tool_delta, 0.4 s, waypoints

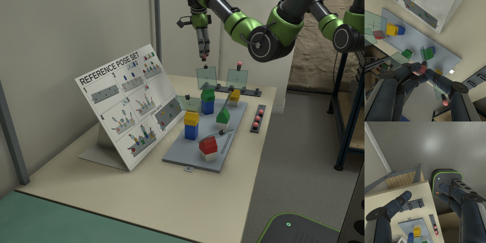R 465 369 1448, -2 99 -10, 87 -3 -48, 54, tips 0 -36 145, 12 35 146, -12 35 146. L 78 312 1128, 13 94 -31, -6 32 94, 0, tips 0 8 143, 12 -16 146, -12 0 143. Base. Camera 550, 0 47 88, 100 0 0

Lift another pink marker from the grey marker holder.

R500501500500500500501t500500500i500501500m500501500 L499500498500500500500t500491496i500523489m500491504 B500500500
